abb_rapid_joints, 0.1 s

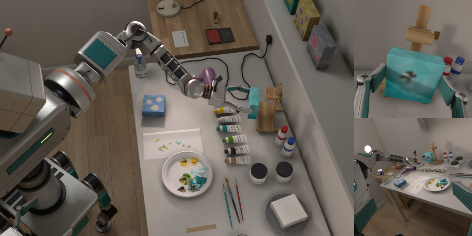R joints 49 31 2 134 -100 99 -37, 415 -121 359, 3 98 -21, 99 -5 -10, 144. L joints 74 95 -90 98 -13 -40 -46, 612 795 127, 85 48 -21, 49 -87 0, 101. Torso joints 183. Camera 1042 -301 1586, -35 46 -81, 81 59 -1
T_ROB_R: MoveAbsJ [48.8,30.8,2.4,134.2,-100.1,98.7,-36.7], vmax, fine, tool0;
T_ROB_R: g_MoveTo 143.9;
T_ROB_L: MoveAbsJ [73.9,95.3,-89.8,98.1,-12.9,-40.4,-46.0], vmax, fine, tool0;
T_ROB_L: g_MoveTo 100.6;
Set_torso [183.2];

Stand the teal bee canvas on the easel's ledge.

T_ROB_R: MoveAbsJ [48.8,30.8,2.5,134.3,-100.0,98.8,-36.6], vmax, fine, tool0;
T_ROB_L: MoveAbsJ [73.8,89.6,-89.1,89.5,-14.4,-37.9,-46.1], vmax, fine, tool0;
T_ROB_L: g_MoveTo 91.0;
